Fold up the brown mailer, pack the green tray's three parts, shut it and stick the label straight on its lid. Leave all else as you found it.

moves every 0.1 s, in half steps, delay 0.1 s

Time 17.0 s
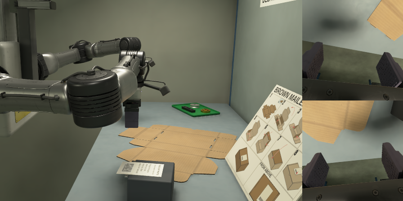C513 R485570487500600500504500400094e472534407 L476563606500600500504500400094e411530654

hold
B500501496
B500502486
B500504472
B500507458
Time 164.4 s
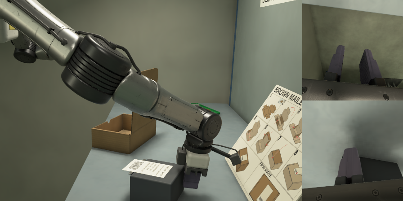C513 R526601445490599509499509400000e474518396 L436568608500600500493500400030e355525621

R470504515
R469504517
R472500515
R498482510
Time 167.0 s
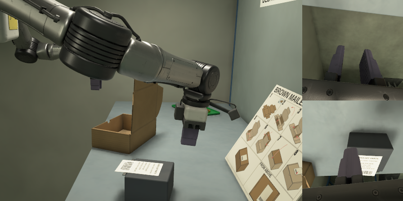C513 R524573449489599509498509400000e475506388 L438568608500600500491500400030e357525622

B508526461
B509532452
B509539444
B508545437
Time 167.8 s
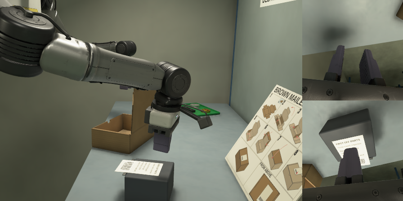C513 R505573437493599512467509406000e441506394 L473568616500600500460500408030e398526652

B496566415
B492566415
B487564416
B484562418
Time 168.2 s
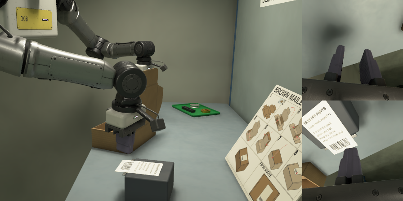C513 R481573436496599513445509417000e410506408 L493568617500600500439500421030e429526669

B482559420
B479554425
B478548430
B478541437
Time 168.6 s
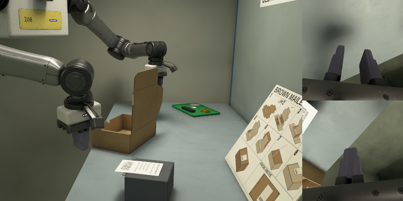C513 R453573440499599514428509431000e378506430 L506568614500600501423500436030e456526680

B479535444
B482529453
B485523462
B487516472
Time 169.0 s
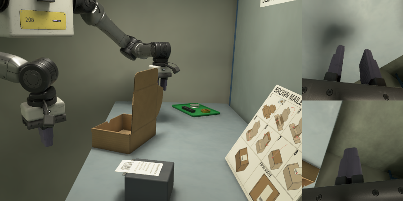C513 R431573446501599514418509443000e355506449 L510568609500600501414500449030e473526682

B491510482
hold
hold
hold
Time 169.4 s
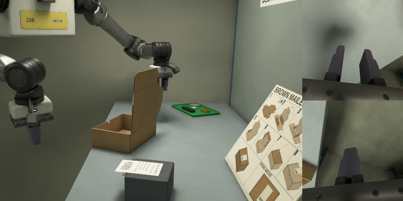C513 R425573448501599514416509447000e346506457 L511568608500600500412500453030e478526683

hold
hold
hold
hold
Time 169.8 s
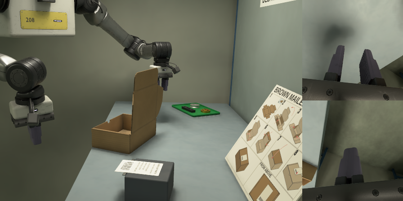C513 R425573448501599514416509447000e347506456 L511568608500600500412500452030e478525683

hold
R500504500 L500504500
R500516500e500516500 L500516500e500516500
R500532500e500534500 L500532500e500534500
R499544502e500544500 L497544500e500544500
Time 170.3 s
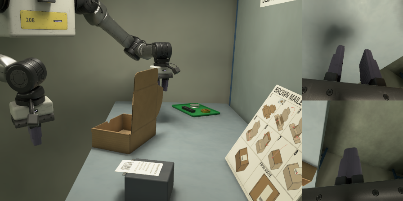C513 R425574448501599514416509447000e347507456 L511569608500600500412500453030e478526683

R500538500e498540499 L500538500e502540501
R500526500e498528499 L500526500e502528501
hold
hold
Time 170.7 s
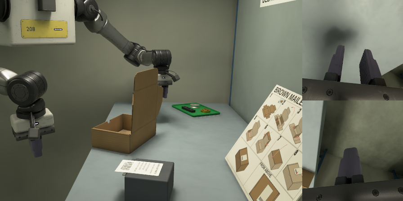C513 R425582448501599514416509447000e347515456 L511577608500600500412500453030e478535683

hold
hold
hold
L524490487497488491540
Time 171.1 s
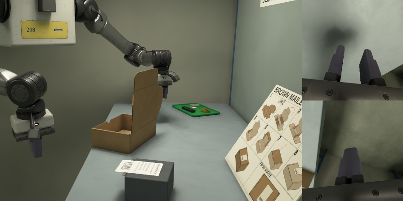C513 R425582448501599514416509447000e346515456 L510577608500600500412500453030e478535683

L547480474493478478540
L561474469489472473540
L559478471488472472540
R500500500 L560480474486474471540
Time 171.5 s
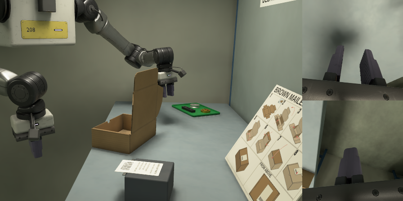C513 R425582448501599514416509447000e346515456 L520573603514599496421509440036e479536679

L561482472485476472540
L563486473483478471540
L563488473482478470536
L562490475479480471500
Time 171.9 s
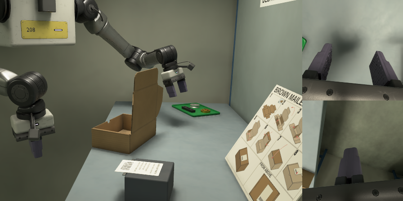C513 R425582448501599514416509447000e347515456 L533570597535593490435516426072e480539675

L564492474479484471500
L566492475476486471500
L564492474473490472500
L560498476471494472500
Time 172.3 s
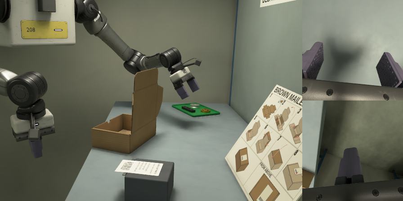C513 R425582448501599514416509447000e347515456 L546568592554582481448515416094e479543670

L560504476471498472500
L559514478468502475500
L556522478467508477500
L549530486467516484500
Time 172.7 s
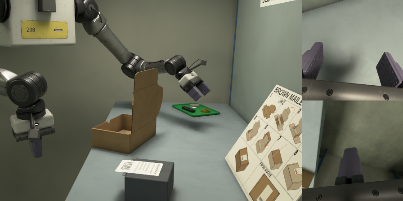C513 R425582448501599514416509447000e347515456 L558569587567565465450505414094e476548666

L542536493470522491500
L533540506476526500500
L523542516483530507500e552426541
L517536539493526517500
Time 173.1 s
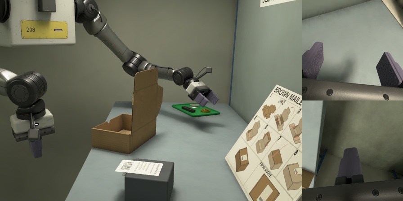C513 R425582448501599514416509447000e347515456 L566577585562554443437491423094e478546668

L512526560503520524500e547418540
L506524572509518528500e522452528
L499524578514514532500e511470520
L498524584519510533500
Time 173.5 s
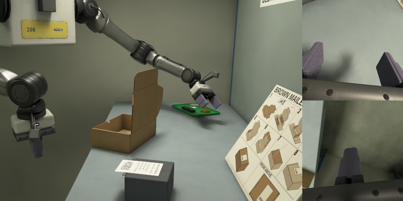C513 R425582448501599514416509447000e347515456 L568583598543564437429481432094e487531675

L498520591524504532500
L497518595527500531500
L497518598528496529500
L497516598528492527500
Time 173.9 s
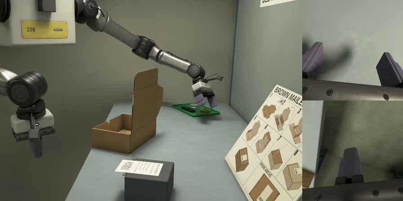C513 R425582448501599514416509447000e347515456 L568587616525582448432477430094e489524679

L496514600529490525500
L497510603530486523500
L495508601531484522500
L495504601532484520500
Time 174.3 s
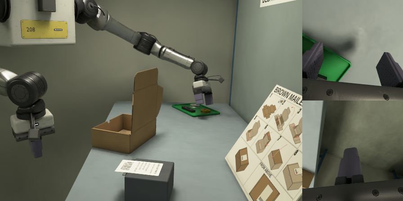C513 R425582448501599514416509447000e347515456 L567590637513594468442481420094e490519682

L493502600532484520500
L493498600532482517500
L493496598531480515500
L495494577525484510500
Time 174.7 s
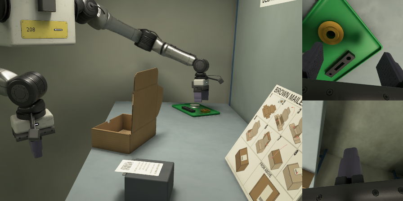C513 R425582448501599514416509447000e347515456 L566590658503600491455494411094e491514684

L497496539513492506500
hold
hold
hold
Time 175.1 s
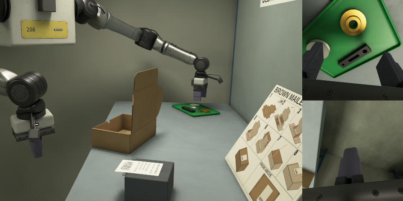C513 R425582448501599514416509447000e347515456 L566589666500600500460499409094e492513684

hold
L501500498
hold
L501500498
hold
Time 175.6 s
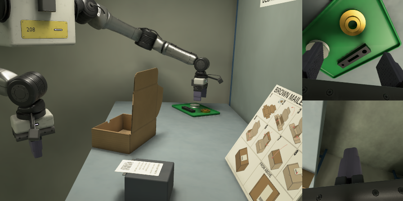C513 R425582448501599514416509447000e347515456 L566589665500600500459500409094e492513684

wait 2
L518518495501500498472
L536536491
L540548484
L534550487
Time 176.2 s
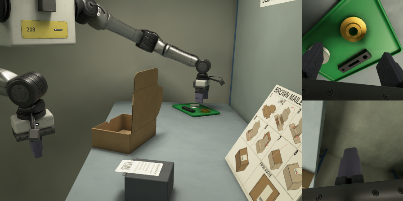C513 R425582448501599514416509447000e347515456 L569593665500600500459500409094e494517678

L521554495
L510556500
L503540500
L500518497
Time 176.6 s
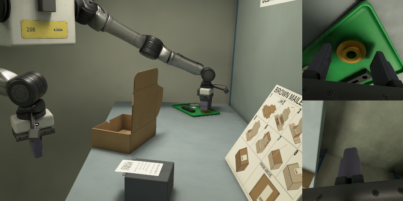C513 R425582448501599514416509447000e347515456 L574603663500600500459500409066e500523659

L500504503
L500500503502498501460
L500500500500498500460
L501500498500500500460
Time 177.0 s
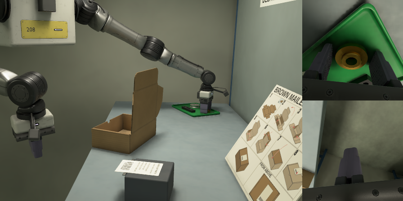C513 R425582448501599514416509447000e347515456 L574606663500600500460500408066e501524654

L500500503500500500460
L501500498500500500460
L500500497500500500490
L498500499500500500490
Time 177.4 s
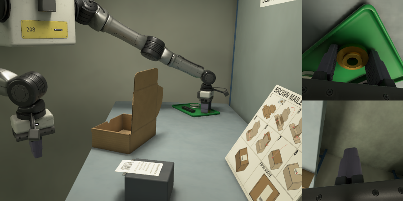C513 R425582448501599514416509447000e347515456 L574606663500600500460500408050e501523654

L499500502500500500490
hold
L500500500
hold
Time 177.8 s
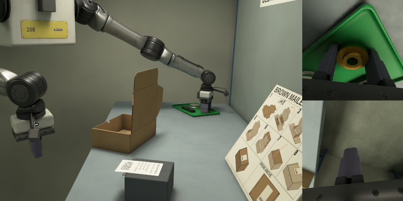C513 R425582448501599514416509447000e347515456 L574606663500600500460500408050e501524655

hold
hold
L500476500
L498452499
L498436503
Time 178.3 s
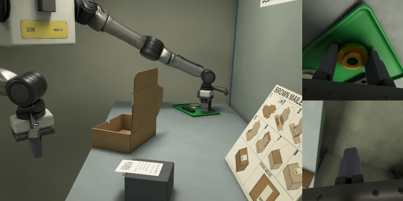C513 R425582448501599514416509447000e347515456 L574603662500600501460501408050e500523658

L492436494
L474440474e479460578
L451448458
L429464448
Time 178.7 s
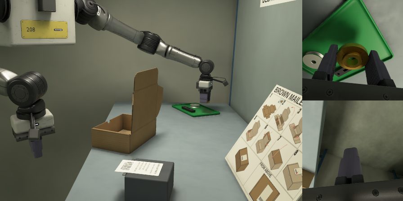C513 R425582448501599514416509447000e347515456 L570590659501600501460501408050e496518674

L417480437
L413490429
L409492427
L410492430
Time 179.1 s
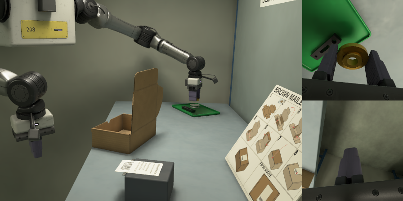C513 R425582448501599514416509447000e347515456 L553586647501600501460501408050e491510688

L410492430
L411492428
L411492428
L411492428
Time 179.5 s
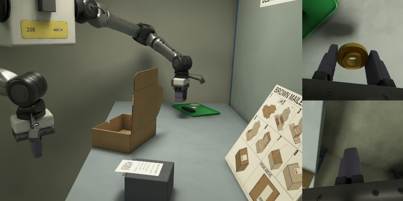C513 R425582448501599514416509447000e347515456 L535585632501600501460501408050e489506692

L413492429
L413494429
L411494428
L411492428
